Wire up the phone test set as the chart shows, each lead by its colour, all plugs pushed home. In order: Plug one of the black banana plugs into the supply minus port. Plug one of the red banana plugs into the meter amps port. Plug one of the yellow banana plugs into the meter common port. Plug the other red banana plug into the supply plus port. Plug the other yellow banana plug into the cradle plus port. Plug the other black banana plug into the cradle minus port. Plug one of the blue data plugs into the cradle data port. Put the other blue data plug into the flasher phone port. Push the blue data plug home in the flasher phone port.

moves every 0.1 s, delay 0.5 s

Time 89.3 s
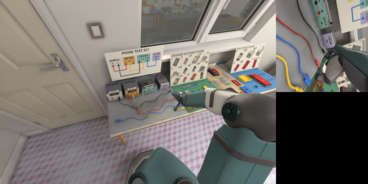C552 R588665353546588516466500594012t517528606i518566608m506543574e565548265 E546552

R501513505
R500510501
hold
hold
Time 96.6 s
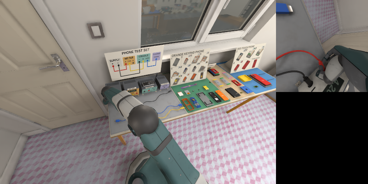C552 R450669354531577556415549480001t518534606i518557608m506545563e507573272 E546552

R499499508
R499499508
R498499508
R499499508
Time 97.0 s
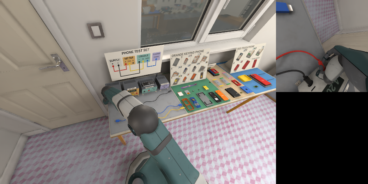C552 R450669355531577556415549480001t519535607i520557608m506545563e507574273 E546552

R500499507500500500500
R500499507
R499500507
R499500504
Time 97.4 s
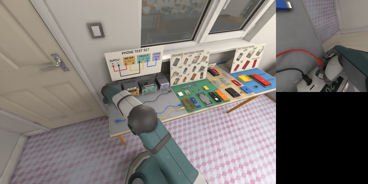C552 R450669356531577556415549480001t519535607i520557608m506545563e506575274 E546552

R500500502
R501499501
hold
hold
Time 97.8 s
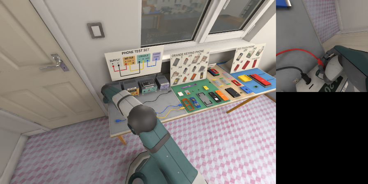C552 R450669357531577556416550479001t519535607i520557608m506545562e506576274 E546552

Rt501513493i501488493
Rt500504498i500496498
R500500502t500499500i500501500
Rt500496502i500503500
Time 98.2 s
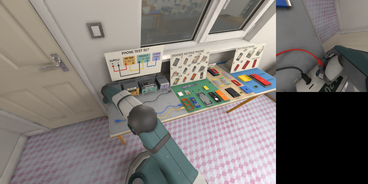C552 R450669357531577556416549479001t519535607i520557608m506545563e506575274 E546552

Rt500494502i500505500
Rt499493500i499509500m500499505
Ri499506500m500499506
Rt499498499m500499511
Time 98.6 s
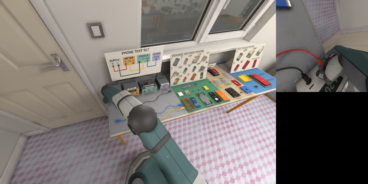C552 R450669357531577556415549480001t518535607i519558608m506545563e506575274 E546552

R500499501t499500499m500500510
R499496499m500501508
R499491495499500500500m500502508
R499484491497499498500
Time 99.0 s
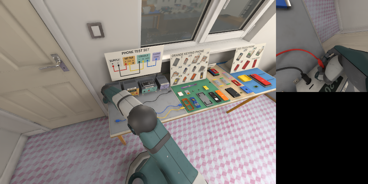C552 R450669357531577556415549480010t518529608i519564608m506544564e506576274 E546552

R498477488496499496500m501500500
R499473488493499494500m500500497
R500472490491499492500
R501476493491499492500m500500498
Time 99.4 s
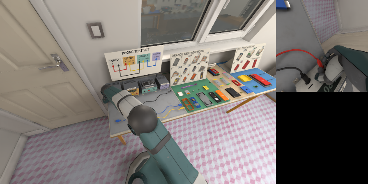C552 R449667356531577556415549480012t517528606i518566608m506543575e506575273 E546552

R501483495493500494500
R501491498496500496500
hold
hold
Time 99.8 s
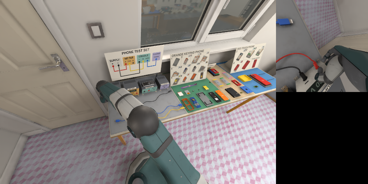C552 R449657351535579550419553474012t517528606i518566608m506544576e506572271 E546552

hold
R511501499501503501500
R523501497502506502500
R535500495502509503500
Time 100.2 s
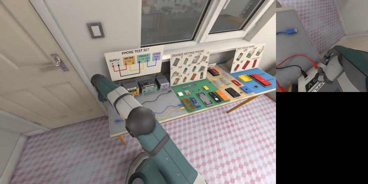C552 R449651349541580544423556468012t517528606i518566608m506544575e505575272 E546552

R542501494503511504500
R550502494504513505500
R557501493504515505500
R561501492504516506500
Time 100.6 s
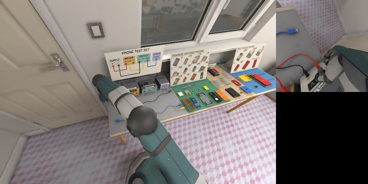C552 R452652349541580543422556471012t517528606i518566608m506544575e506573272 E546552

R561502492504517506500
R562503492504518506500
R562503493504518505500
R562502494504518505500
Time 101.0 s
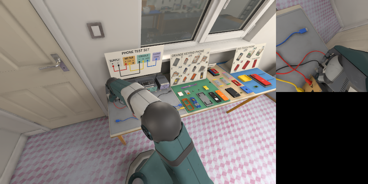C552 R472652346543581540415551488012t517528606i518566608m506544575e517559266 E546552

R563502494505519505500
R564502494505519505500
R564502493505520505500
R564503494505521505500
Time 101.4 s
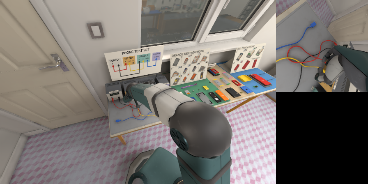C552 R498654341545582534411543515012t517528606i518566608m506544575e531547259 E546552

R565503494506521505500
R565505494506521505500
R565507493506521504500
R565508494507521504500
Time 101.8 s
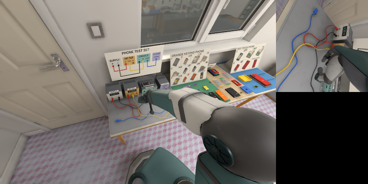C552 R525655338547584527416533543012t517528606i518566608m506544575e542540252 E546552

R565510494507521504500
R563512493507521503500
R559512494507519503500
R552510494506516502500
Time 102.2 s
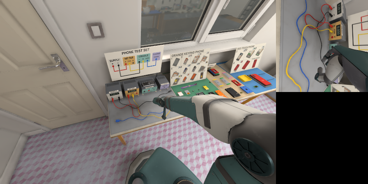C552 R551657334547586519432522570012t517528606i518566608m506544575e550538248 E546552

R544509495505514501500
R533507496504510501500
R524505498503507500500
R514502499
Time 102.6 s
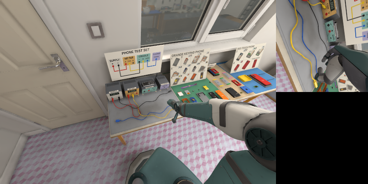C552 R579662330547587513459508591012t517528606i518566608m506544575e560539250 E546552

R506501499500501500500
hold
hold
hold
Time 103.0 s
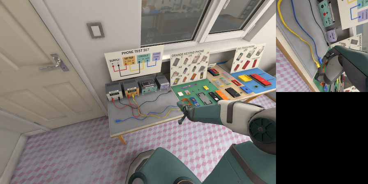C552 R592665328547588511473502596012t517528606i518566608m506544575e564540252 E546552

hold
R501501503502500499500
R502503506505500498500
R503505508507500498500
R504506509508500497500
R505507510509500497500
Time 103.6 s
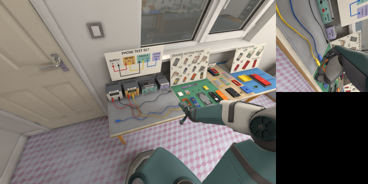C552 R595665327547587511475501597012t517528606i518566608m506544575e566541252 E546552

R505509510509500497500
R504512508508500497500
R503514506506500498500
R501513503
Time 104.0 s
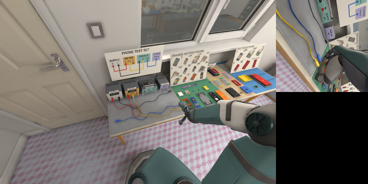C552 R595666330549586516475496597012t517528606i518566608m506544575e567542255 E546552

R500510501
R500505500
hold
Rt501500500
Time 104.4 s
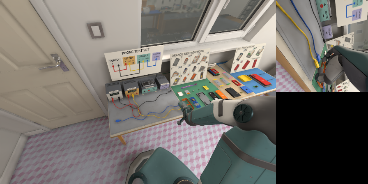C552 R598670334553581526475485596012t517528606i518566608m506544575e570548263 E546552

Ri499500500
Rt501505501i500495500
R500502500t501505500
R500502501i501495500
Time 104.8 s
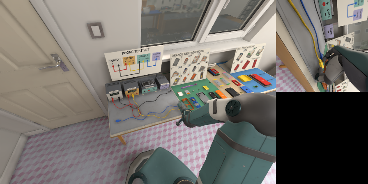C552 R598674335554579528475483595012t517528606i518566608m506544575e571551267 E546552

Rt501502500i501495500
R500502501i501495500
Rt501501500i501495500
R500502500t500502500i500495500
Rt501500499i500499499m500500499
Rt501504498i501496497m500500497
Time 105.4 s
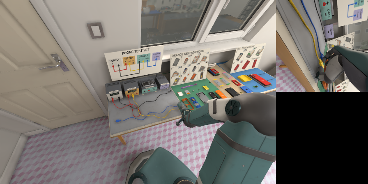C552 R598674335554579528475483595005t517532606i518562608m506544575e571551267 E546552

Rt502507496i502493495
Rt501508497m500500497
R501502497498500499500t501509497i502491496m500500497
R501502495497500499500i501491496m500500497
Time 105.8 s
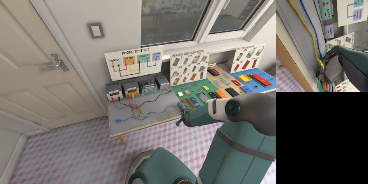C552 R598674336554579529475482595002t517533606i519557608m506544575e571551268 E546552

R502502493494500500500m500500497
R503503492490500501500t501508496i501490495m500500497
R503503494488500502500
R502503496487500503500m500500497
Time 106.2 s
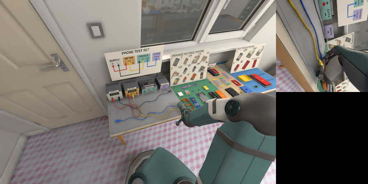C552 R598674336554579529475482595001t518534606i519557607m506544571e571551267 E546552

R502504497490500502500
R501504498494500501500m500500497
hold
R500503498
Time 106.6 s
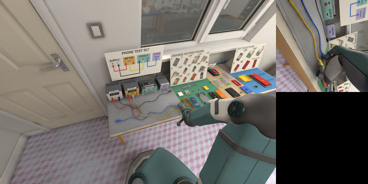C552 R598674333553582523475490596001t518535606i518557608m507544568e571550265 E546552

R500498499499500500500m500501498
R499491499
R498479501t501507497i501491495
R496470502500499500500t500504498i500494496
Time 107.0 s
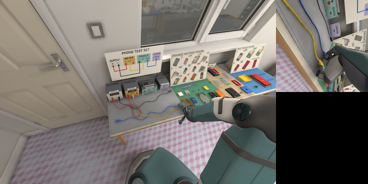C552 R599675332550586512474501597001t518535606i519557608m507544565e570548263 E546552

R491462503499496498500t500503499i500495497
R484460506497491496500i501495497
R474472509493484493500
R466488512491478490500t500504498
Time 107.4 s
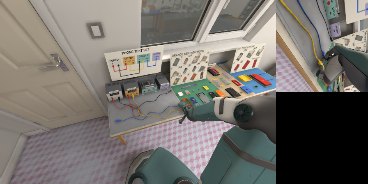C552 R598673332550586511474502597001t518534606i519557608m507545563e569547261 E546552

R462499514491476489500t500505497i501494496
R461503513491475489500t500506497i501493496
R461504513491474488500t501507497i502492496
R461505513492474488500t501508496i502491495
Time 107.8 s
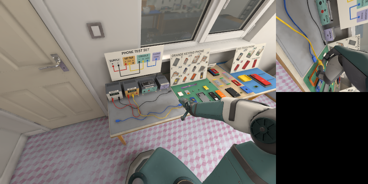C552 R594658334551585513467505594002t518534606i518557608m507545562e564539250 E546552

R461505512493474489500t501509496i502490494
R461504512493474489500
R460504513493474489500
R460504513493474489500
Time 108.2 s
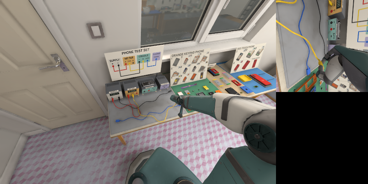C552 R580655340559578521440525576002t518534606i518557608m507545562e559539251 E546552

R461504512494474489500
R462505513494474490500
R462506516495475490500
R464508518495477491500
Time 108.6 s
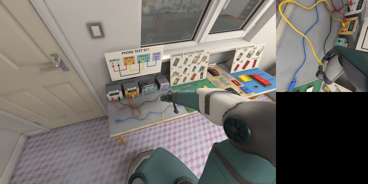C552 R564657346561571536422545543002t518534606i518557608m507545562e554541256 E546552

R472512521497484494500
R481514523499491497500
R489512520499496499500
R493509514500498500500
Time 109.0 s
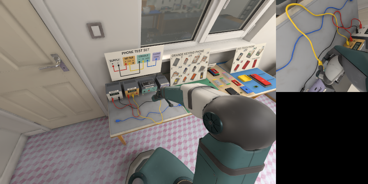C552 R546659354553565554422562501002t518534606i518557608m507545562e546547264 E546552

R496505507t500508496i502492495
Rt500507497
Rt500504498i501495497
hold
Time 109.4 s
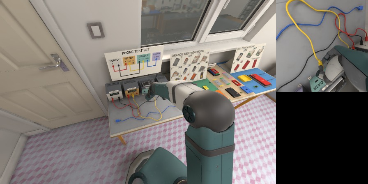C552 R536663362545564562428567483002t518534606i518557608m507545562e543553271 E546552

hold
hold
R501500500500500500500
R500502502501500500500
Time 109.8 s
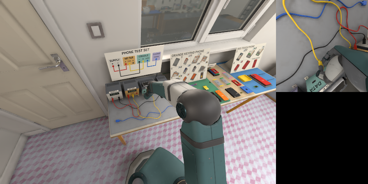C552 R534666366545564562429568482001t518534606i519557608m507545562e542556274 E546552

R497505507503499500500
R495507511503498500500
R495505512503498500500
R496503511
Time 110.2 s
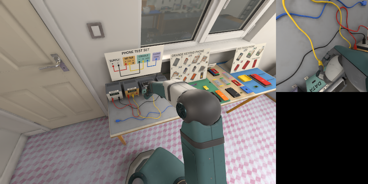C552 R534666366545564562429568482002t518534606i519557608m507545562e542556274 E546552

R497501509
R498500506
R499500504
R499500503
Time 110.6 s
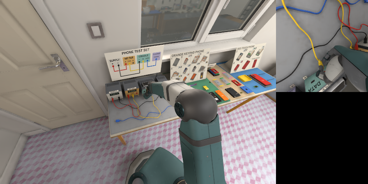C552 R533668369544562565429568483002t518534606i519557608m507545562e541558276 E546552

R499499504
R499499504
Rt499505498i501494496
Rt499506498i501493496
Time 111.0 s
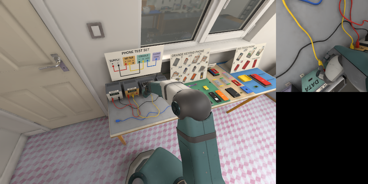C552 R532668374543561566429568483002t518534606i519557608m507545562e541561278 E546552

Rt499507497i501492495
Rt500508497i502491495
Rt500512494i503487492m500500501
Rt501515492i504484490
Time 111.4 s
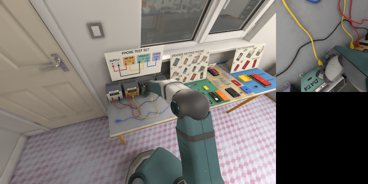C552 R531669375543561566429568483002t518534606i519557608m507545562e541561279 E546552

R500499503t501516492
R500499506
R500499508
R500498508
R500498508
R499499508
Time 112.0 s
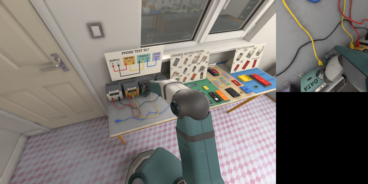C552 R531669375543561566429568483002t518534606i518557608m507545563e540561279 E546552

R499499508
R500498509
R500498509
R500499508
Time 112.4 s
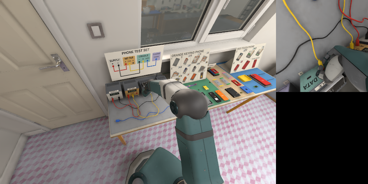C552 R531668376543561566429568483001t519534606i518557608m507545563e540562280 E546552

R500499504
R501499501
R501499500
Rt499516491i504483488m500500499
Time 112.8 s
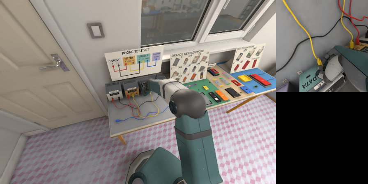C552 R531668378543561566429568483001t519535606i518557608m507545563e540563281 E546552

R502500500
hold
hold
Rt500514492i504484489
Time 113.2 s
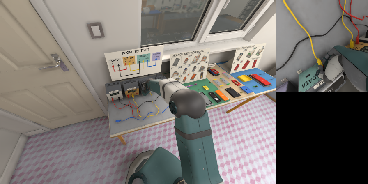C552 R530668378543561566429568483001t519535606i518557608m506545563e540563281 E546552

Rt500508496i502491494
Rt500501500i500499500
Rt500498500i500502500
Rt500495501i499504500
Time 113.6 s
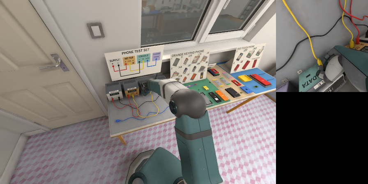C552 R531668378543561566429568483001t518535606i518557609m506545562e540563281 E546552

Rt499492501i499509499m500499502
R500500500t500492501i499509499m500499507
Rt500497499i500505499m500499506
Rt500500499i500501500m500498507
R499498498m500500508
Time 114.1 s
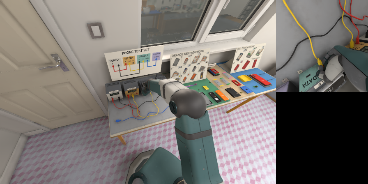C552 R531668378543561566429568483003t518534606i518559609m506545562e540563281 E546552

R498494495500499500500m500501509
R497488491498499499500m500501506
R497482487495499499500m500501500
R498476486492499498500m500500498
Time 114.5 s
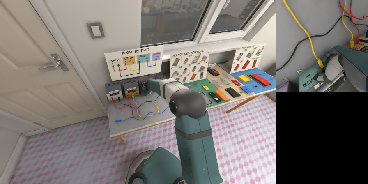C552 R531668378543561566429568483013t518527607i517567608m506544568e540563281 E546552

R499473488488499497500
R500474491487500497500
R501480494489500498500
R501486497492500498500
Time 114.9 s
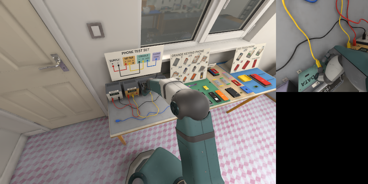C552 R530665375543562566430568481012t518528606i517566608m506544577e540561279 E546552

hold
hold
hold
R505500500501504501500t499495500i499504499
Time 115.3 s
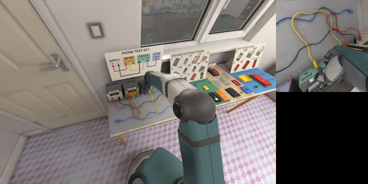C552 R529654370544571555432567469012t517528606i517566608m506544575e540557275 E546552

R511501500502509502500t498486504i498516505
R516502500503513503500t499483512i498524516
R519502499503515504500t499477517i499521517
R523501499504518505500t501482513
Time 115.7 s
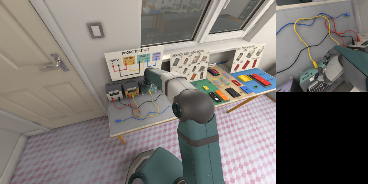C552 R529652369545573552433566466012t517528606i517566608m507544575e540558276 E546552

R526502499505521505500t500489507i500505503
R528503500505522506500i500503500
R529502500506522506500t500498501i500503500
R529502500506521506500t499498500
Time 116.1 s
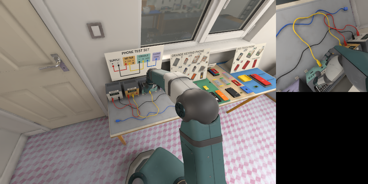C552 R535652369550573547427564478036t516514614i515586620m506544575e542557275 E546552

R529502500506521507500
R528503501506522507500
R528503501506521507500
R529503502506521507500
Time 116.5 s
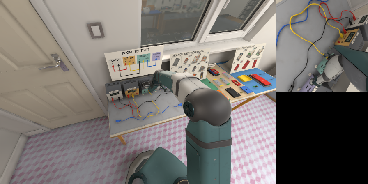C552 R546654368557574536419558507054t516499625i515595625m506544575e546555274 E546552

R529504502506521508500
R529505503506521508500
R529505504507520508500
R528505505507520508500
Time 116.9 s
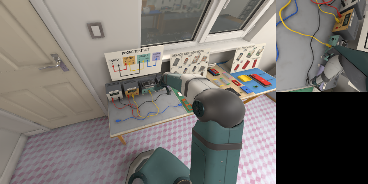C552 R559655368559578523421548539057t515498625i515596625m506544575e552553272 E546552

R526505505507518508500
R522506505506515507500
R519505505505513506500
R514504504504509504500
